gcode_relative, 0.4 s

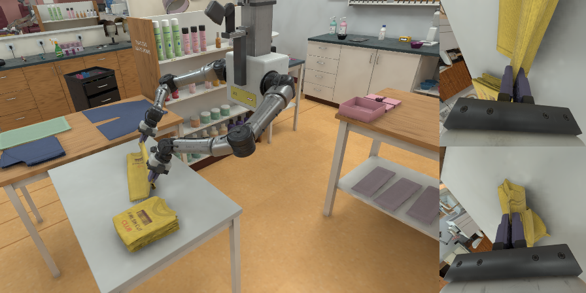R 578 -299 91, 54 -16 -82, -79 23 -57, 4. L 682 69 90, 55 -15 -82, -79 22 -57, 6. Base. Camera 989 1085 831, -48 -71 -51, -81 58 -5

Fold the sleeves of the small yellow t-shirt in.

T1 G91 G1 X-9.7 Y2.6 Z-16.9 A-0.5 B-1.6 C0.3 S1.0
T2 G91 G1 X-11.8 Y3.1 Z-17.0 A-0.2 B-1.4 C0.0 S7.1
